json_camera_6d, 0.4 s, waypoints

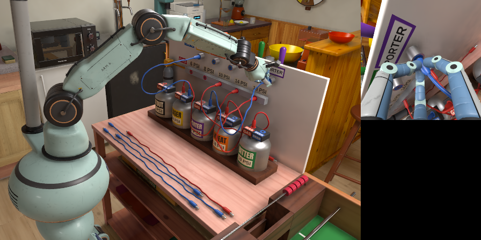R 362 -168 1300, 58 30 76, -47 88 1, 7, tips 0 -6 142, 12 6 144, -13 6 144. Base. Camera 844, 3 -88 -47
{"arm": {"position": [0.362, -0.168, 1.300], "rotation": [0.665, 0.368, -0.650, -0.474, 0.880, 0.013], "gripper": 0.007, "thumb": [0.000, -0.006, 0.142], "index": [0.012, 0.006, 0.144], "middle": [-0.013, 0.006, 0.144]}, "base": [0.000, 0.000, 0.000]}

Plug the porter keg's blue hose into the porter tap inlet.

{"arm": {"position": [0.373, -0.171, 1.309], "rotation": [0.664, 0.368, -0.651, -0.472, 0.881, 0.017], "gripper": 0.012, "thumb": [0.000, 0.008, 0.132], "index": [-0.014, -0.008, 0.124], "middle": [0.015, -0.009, 0.124]}, "base": [0.000, 0.000, 0.000]}
